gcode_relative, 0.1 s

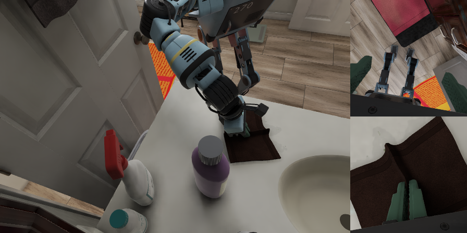R 632 -360 19, 24 36 -90, 83 -55 0, 5. L 400 0 265, 0 0 -100, 0 -100 0, 110. Camera 870 -619 620, -55 10 -83, 37 92 -13

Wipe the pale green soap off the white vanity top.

T1 G91 G1 X-2.4 Y-2.6 Z-0.1 A0.0 B0.0 C0.0 S6.0
